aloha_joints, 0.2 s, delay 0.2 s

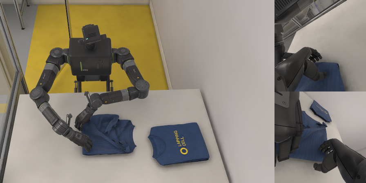R joints 90 20 -70 57 102 -67 -46, 652 -45 840, 2 9 -100, 25 96 9, 50, tips 15 14 124, 21 79 125, 4 79 125, -13 79 122, -27 82 109. L joints 100 22 -89 99 80 -59 18, 495 -53 840, -3 6 -100, -48 88 7, 50, tips 15 -14 125, 21 -79 125, 4 -79 125, -13 -79 122, -28 -82 109. Torso joints 169. Base. Camera 1600 71 2465, -64 12 -76, 9 99 8
[1.752, 0.378, -1.551, 1.725, 1.394, -1.033, 0.320, 0.52, 0.015, -0.014, 0.125, 0.021, -0.079, 0.125, 0.004, -0.079, 0.125, -0.013, -0.079, 0.122, -0.028, -0.082, 0.109, 1.574, 0.350, -1.217, 0.991, 1.777, -1.169, -0.801, 0.52, 0.015, 0.014, 0.124, 0.021, 0.079, 0.125, 0.004, 0.079, 0.125, -0.013, 0.079, 0.122, -0.027, 0.082, 0.109, 0.169, 0.000, 0.000, 0.000]

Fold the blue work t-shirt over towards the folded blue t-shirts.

[1.737, 0.372, -1.561, 1.722, 1.371, -1.023, 0.337, 0.52, 0.015, -0.014, 0.125, 0.021, -0.079, 0.126, 0.004, -0.079, 0.125, -0.012, -0.080, 0.122, -0.028, -0.082, 0.109, 1.561, 0.343, -1.218, 0.977, 1.770, -1.165, -0.824, 0.52, 0.015, 0.014, 0.124, 0.021, 0.079, 0.125, 0.004, 0.079, 0.125, -0.013, 0.080, 0.122, -0.027, 0.082, 0.109, 0.169, 0.000, 0.000, 0.000]
